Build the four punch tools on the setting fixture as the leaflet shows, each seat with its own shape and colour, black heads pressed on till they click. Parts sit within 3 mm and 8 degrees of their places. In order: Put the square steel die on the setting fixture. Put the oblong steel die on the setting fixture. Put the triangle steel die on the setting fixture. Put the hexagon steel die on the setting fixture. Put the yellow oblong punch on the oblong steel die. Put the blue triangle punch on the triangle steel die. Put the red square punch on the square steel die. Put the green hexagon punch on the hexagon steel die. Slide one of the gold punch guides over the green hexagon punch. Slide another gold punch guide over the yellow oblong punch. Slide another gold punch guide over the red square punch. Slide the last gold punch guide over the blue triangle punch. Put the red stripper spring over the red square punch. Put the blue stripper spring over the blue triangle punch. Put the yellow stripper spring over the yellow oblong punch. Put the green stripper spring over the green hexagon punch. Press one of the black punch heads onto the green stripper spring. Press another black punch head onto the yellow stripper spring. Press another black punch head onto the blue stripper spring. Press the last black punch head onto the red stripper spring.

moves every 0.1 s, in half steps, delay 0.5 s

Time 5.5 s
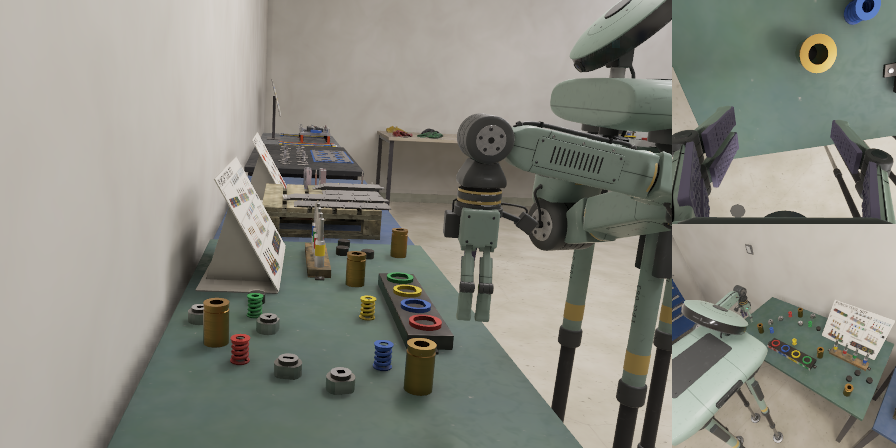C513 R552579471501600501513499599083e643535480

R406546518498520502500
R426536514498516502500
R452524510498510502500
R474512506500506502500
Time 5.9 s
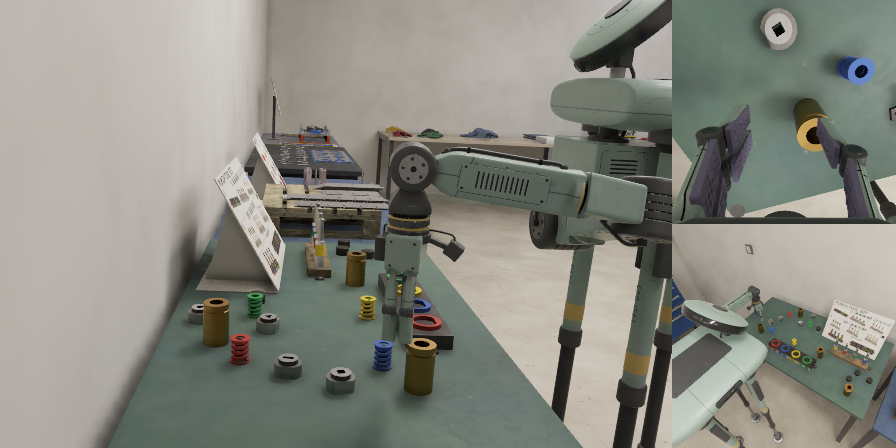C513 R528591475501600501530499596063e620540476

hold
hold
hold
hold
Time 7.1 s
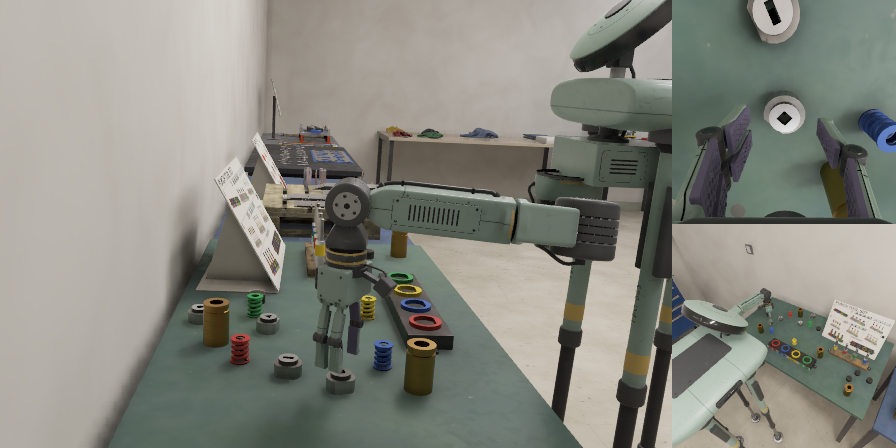C513 R508606479500600500555500583063e598549478

R500502500500500500460
R500500500500500500460
R500500500498500502490
R500500500498500502490
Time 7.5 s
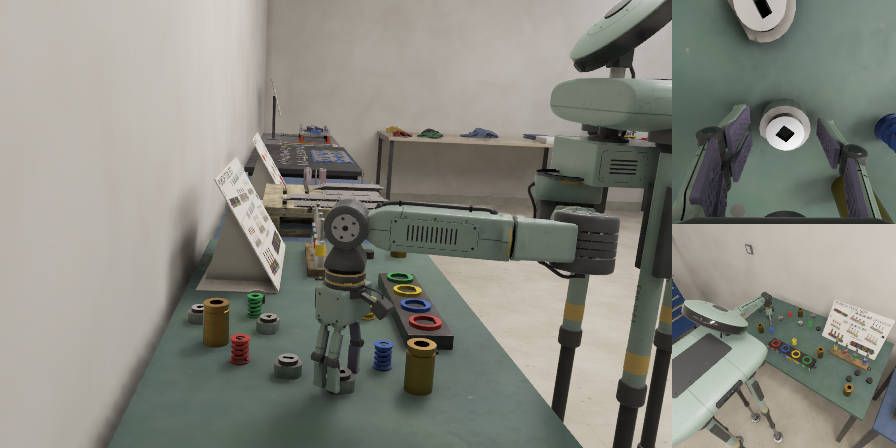C513 R508613479501600500559499581062e599554477

R500500498500500500490
hold
hold
hold
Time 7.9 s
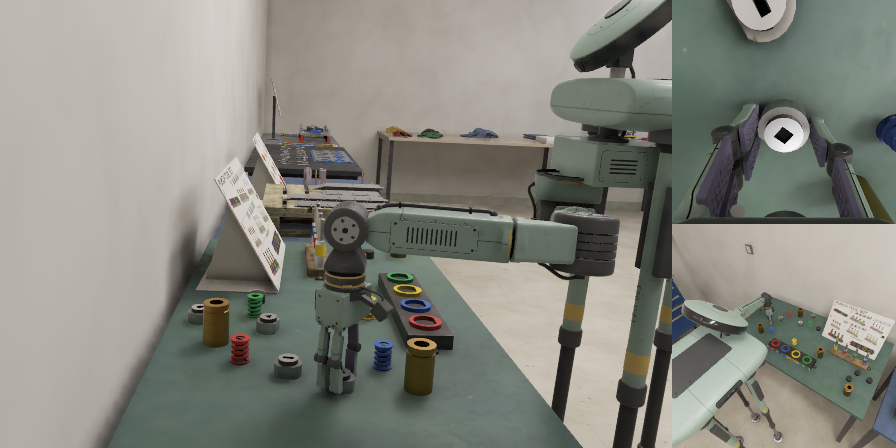C513 R508614479500600500559500581046e599554477

R500472500
R500442500e498464506
R500414500e494450510
R500394502e494448512
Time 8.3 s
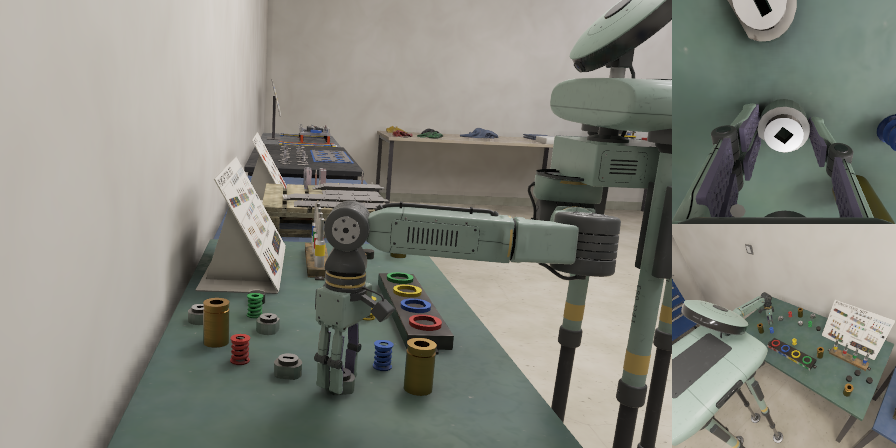C513 R508614479500600500559500581046e599554477

R500382502e492448514
R500382500e490446518
R500388500e488448520
R500402500e486456520
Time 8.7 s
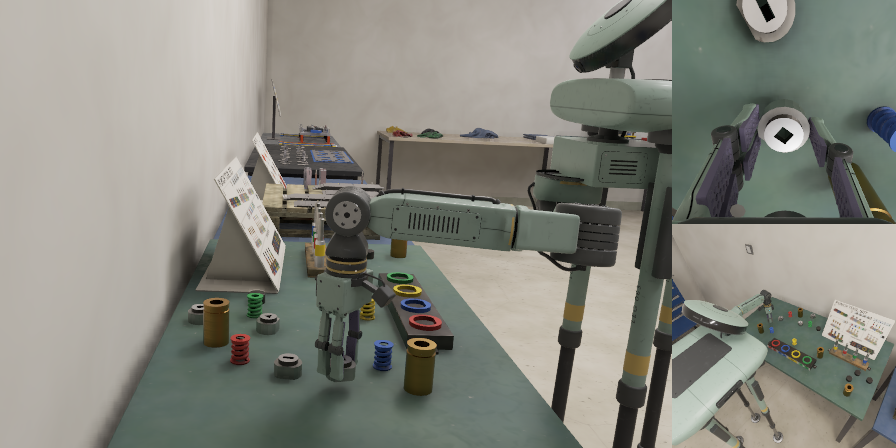C513 R508606479500600500559500581046e599551477

R500420500e488464518
R500442500e490470516
R500470500
R500490500
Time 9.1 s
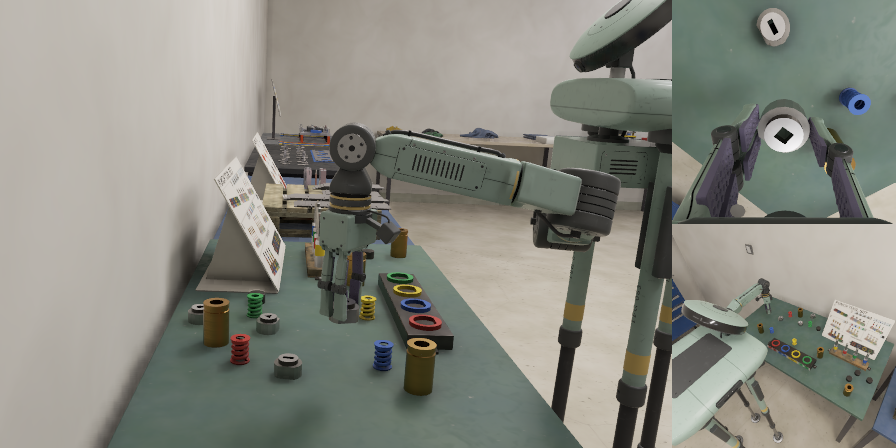C513 R508581479500600500559500581046e597539480

hold
hold
R500498500
B508499500
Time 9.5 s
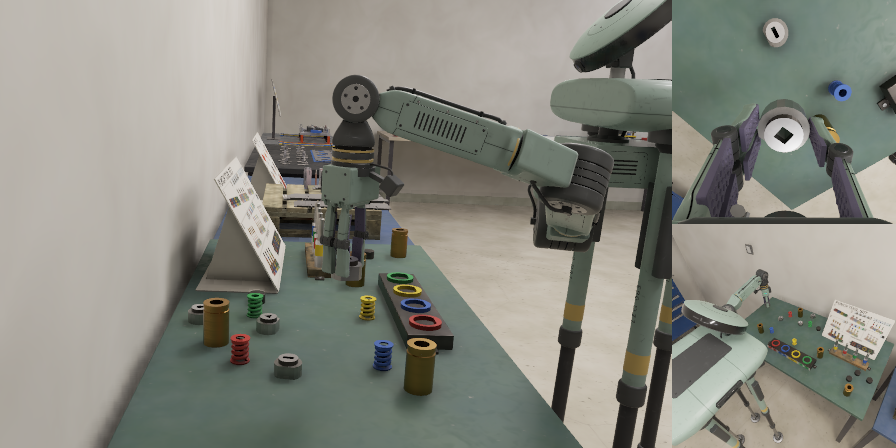C513 R508565479500600500559500581046e595531484

B521498501
B529498502
B525498502
B512499501
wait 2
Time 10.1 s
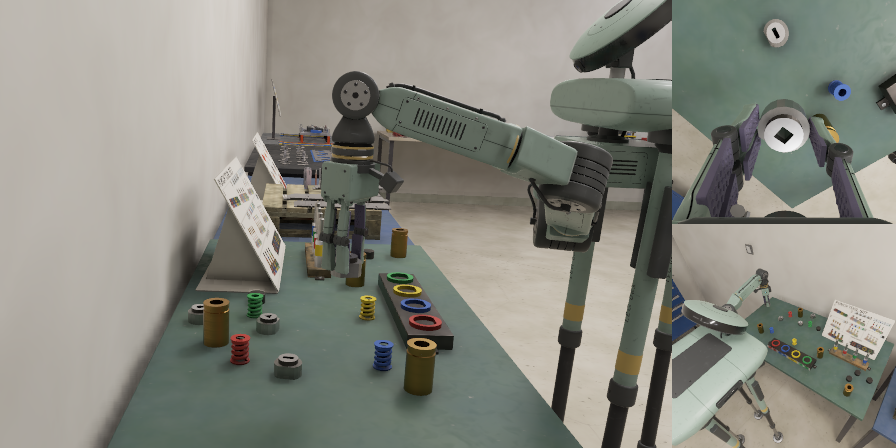C513 R508564479500600500559500581046e594530485

hold
hold
hold
hold
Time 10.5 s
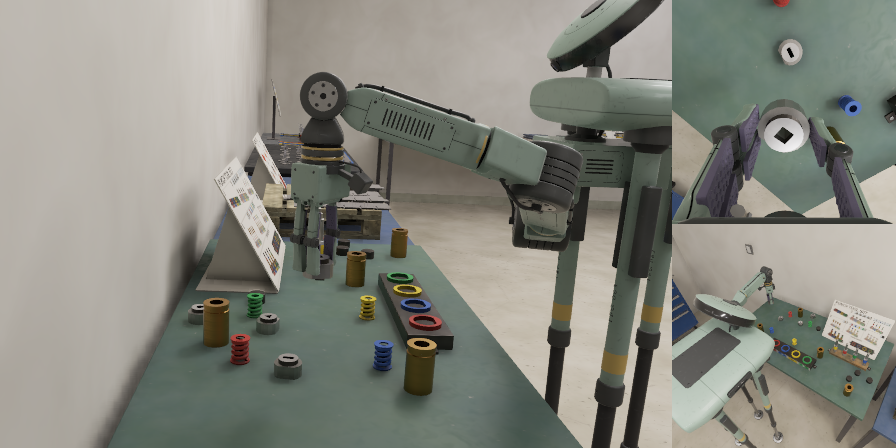C513 R497566479501600500558500581046e584530484

hold
B500499500
B500493500
B500484500
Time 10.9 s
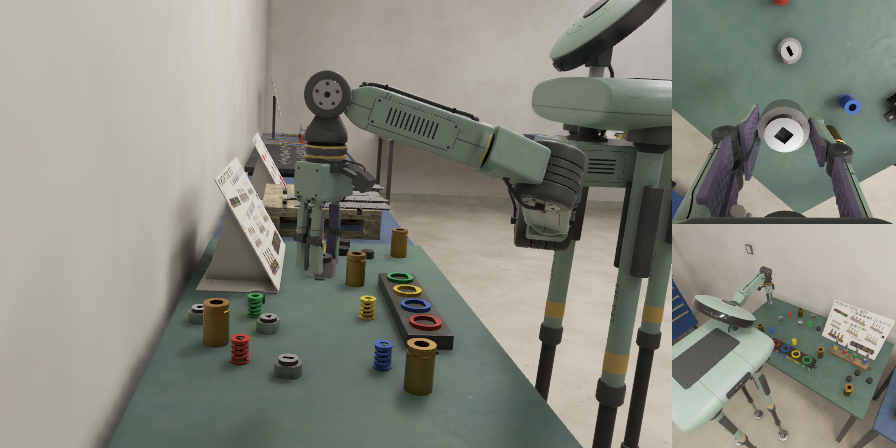C513 R498565479500600500558500581046e585530484

B501476500
B501473499
B501477499
B500486500
hold
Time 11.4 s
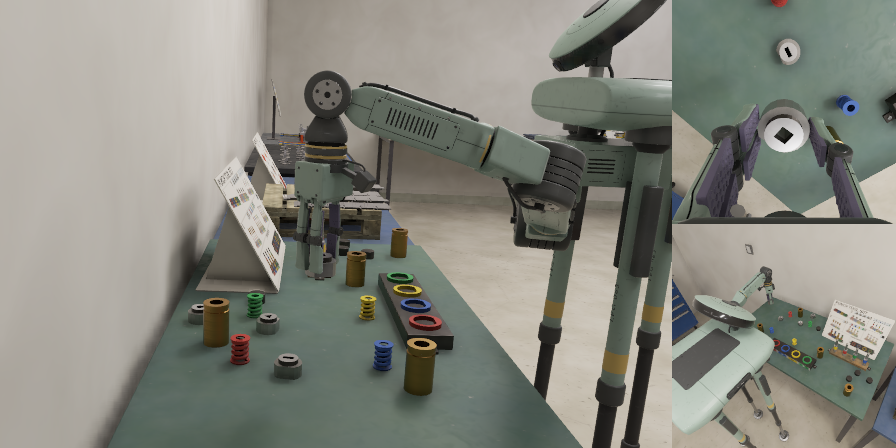C513 R498565480500600500558500581046e585530485

hold
hold
hold
hold
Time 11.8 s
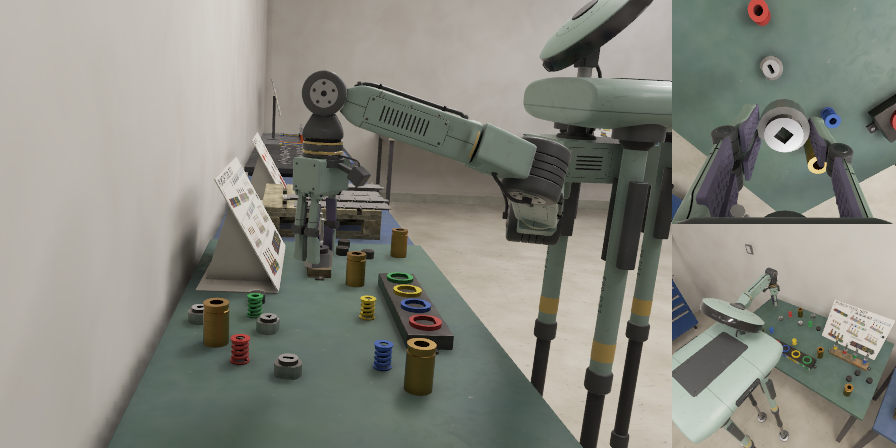C513 R497565492500600500559500581046e583530496

hold
hold
B492500500
B480500500
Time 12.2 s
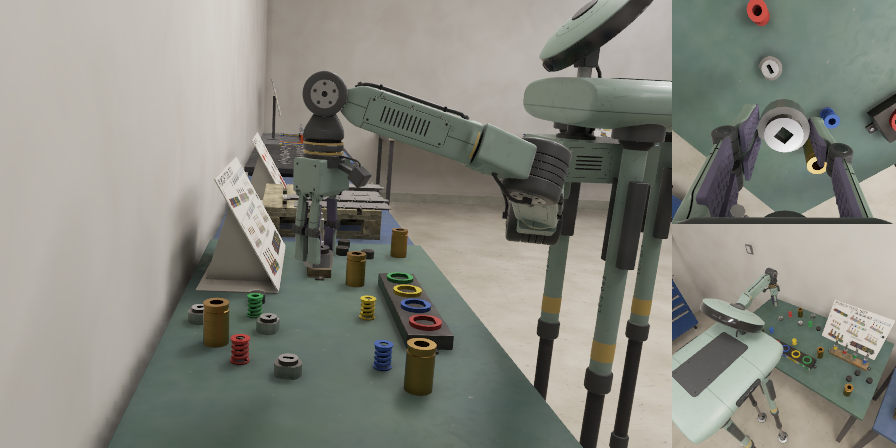C513 R497565491500600500558500581046e583530497

B471500501
B474500501
B487500500
hold
hold
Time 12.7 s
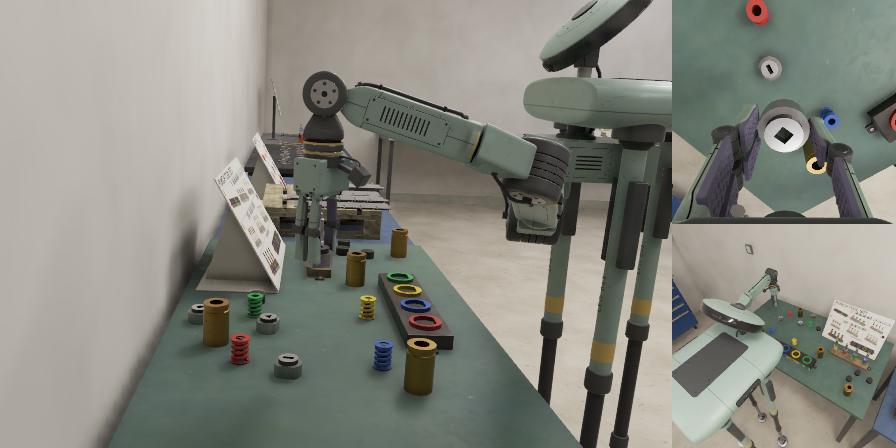C513 R498565491500600500558500581046e584530497

hold
hold
hold
hold
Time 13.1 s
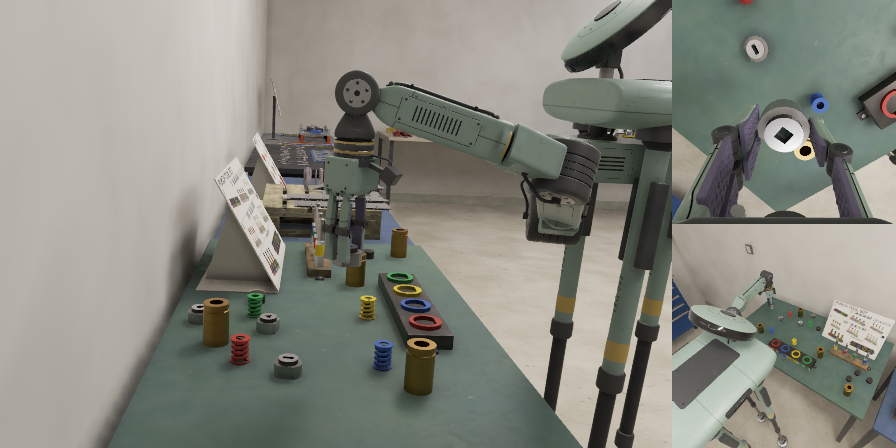C513 R509564492499600500558501581046e595530497

B496500500
B484500500
B472500500
B467500500
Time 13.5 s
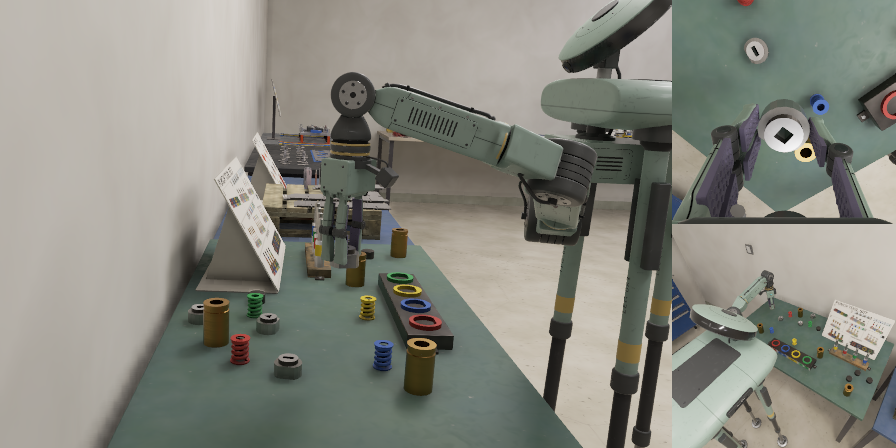C513 R508565492500600500558500581046e594530498

B476500500
hold
hold
hold
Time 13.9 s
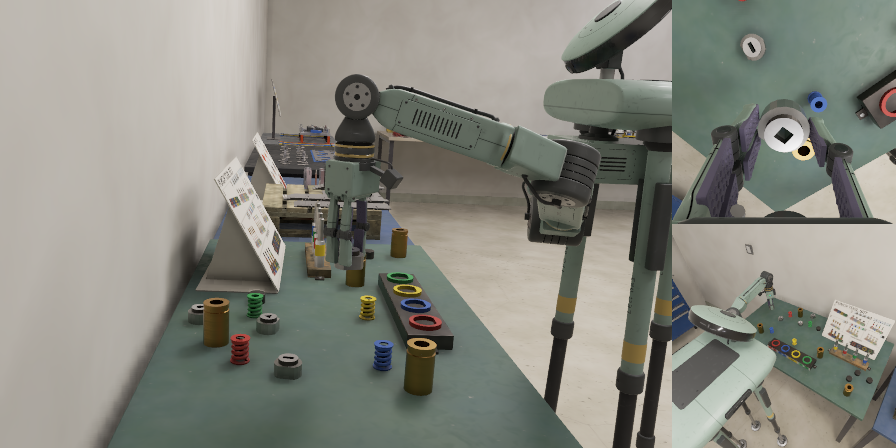C513 R511566492501600500558500581046e596530498

hold
hold
hold
hold
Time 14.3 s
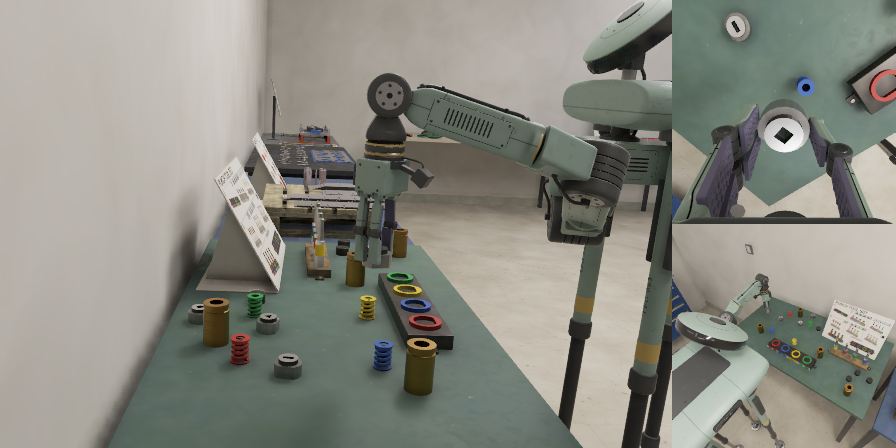C513 R521565493500600500558500581046e607530498

B500495500
B500487500
B500478499
B499474499
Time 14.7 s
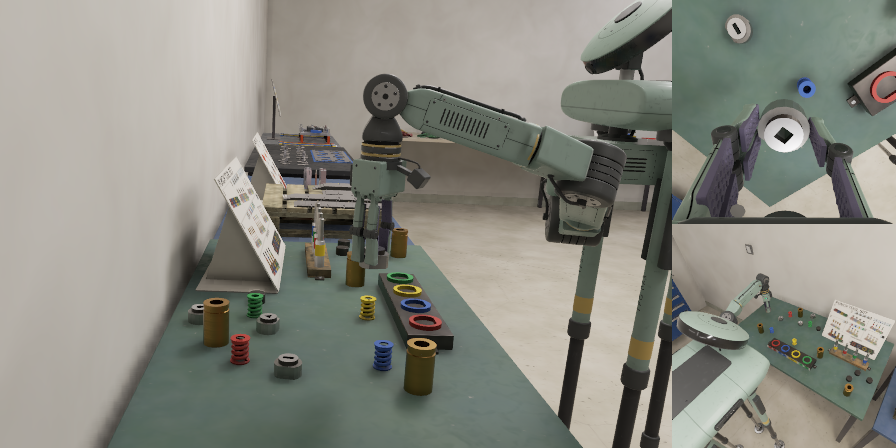C513 R520565493500600500558500581046e606530499

B499476500
B500484500
hold
hold
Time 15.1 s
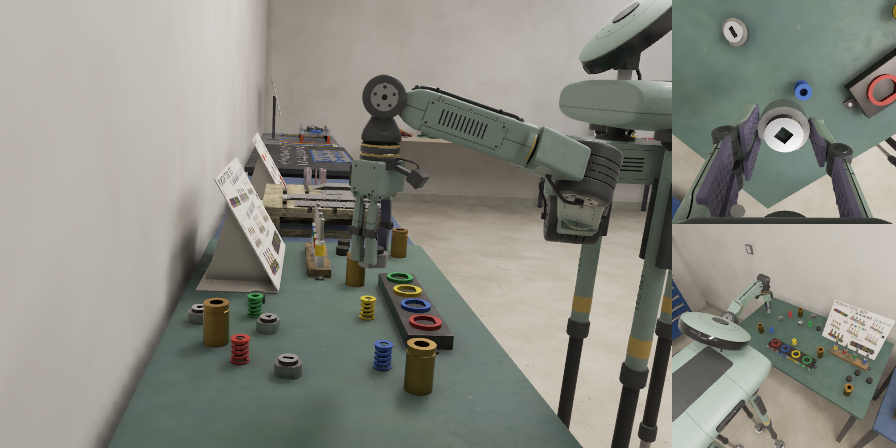C513 R520565496500600500558500581046e606530501

hold
hold
hold
hold
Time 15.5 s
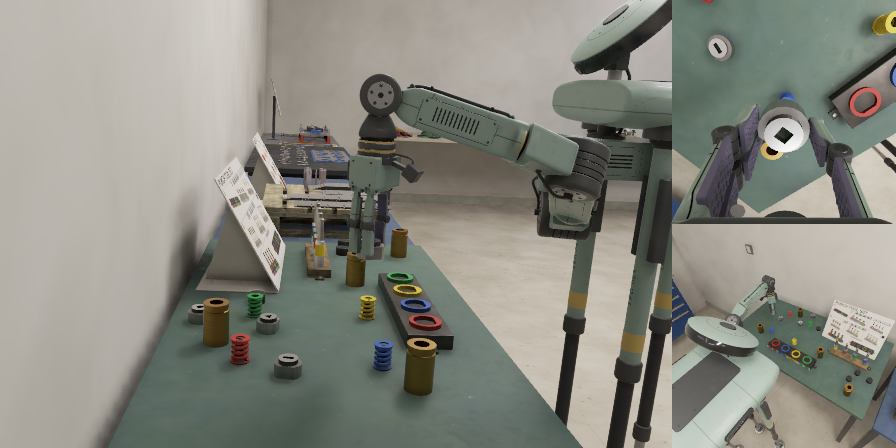C513 R519565506500600500559500581046e605530511

hold
B502500500
B512500500
B525500500
